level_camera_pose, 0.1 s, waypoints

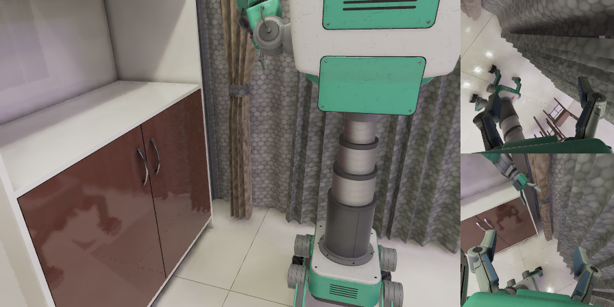R 504 139 1358, -69 50 52, 71 37 60, 116. L 187 286 1580, 53 83 15, 66 -52 54, 116. Base. Camera 1295, -2 42 91, 100 4 0
R626535589431550552571537560116 L547572645553583515566448554116 B500500500

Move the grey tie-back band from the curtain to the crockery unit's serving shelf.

L527579653544584531552447567116
